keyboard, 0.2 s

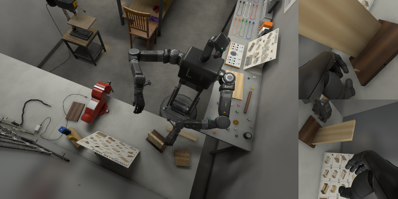R -105 1048 395, -49 82 -29, 51 0 -86, 44, tips 15 17 124, 21 76 125, 4 76 125, -13 77 121, -27 78 110. L 160 1324 188, 10 95 -29, 73 12 67, 5, tips 17 -32 106, 18 -62 107, 6 -44 74, -10 -40 66, -22 -39 59. Base. Camera 1380, -1 91 41, 100 1 0

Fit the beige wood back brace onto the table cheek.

R> x1 L> d2 r1 w1
